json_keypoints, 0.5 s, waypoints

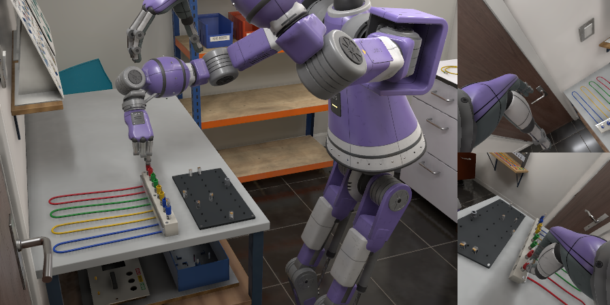R 518 -182 79, 0 0 -100, 7 100 0, 0, tips 16 36 124, 16 55 125, 6 45 63, -10 43 55. L 537 209 497, 0 0 -100, -100 0 0, 96, tips 15 12 123, 21 -106 124, 4 -106 125, -13 -107 122. Base. Camera 765 1156 773, -31 -84 -45, -94 35 -1
{"right": {"points": [518.2, -181.8, 199.1, 517.0, -192.0, 79.1, 518.4, -172.0, 79.1], "thumb": [16.4, 35.5, 123.8], "index": [16.2, 55.2, 124.8], "middle": [6.5, 45.0, 63.0], "ring": [-10.1, 43.4, 55.3]}, "left": {"points": [536.7, 209.6, 616.6, 478.8, 209.3, 496.5, 594.8, 209.3, 496.7], "thumb": [15.1, 12.0, 123.1], "index": [21.1, -105.7, 124.2], "middle": [4.0, -106.2, 125.3], "ring": [-12.5, -106.9, 121.5]}, "base": [0.0, 0.0, 0.000]}

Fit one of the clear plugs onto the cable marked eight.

{"right": {"points": [518.0, -182.0, 201.2, 516.9, -192.5, 81.2, 518.4, -171.6, 81.1], "thumb": [16.3, 34.5, 123.9], "index": [16.1, 56.4, 125.0]}, "left": {"points": [535.9, 209.6, 616.6, 478.0, 209.2, 496.5, 594.0, 209.2, 496.7]}, "base": [-0.2, -0.1, 0.000]}
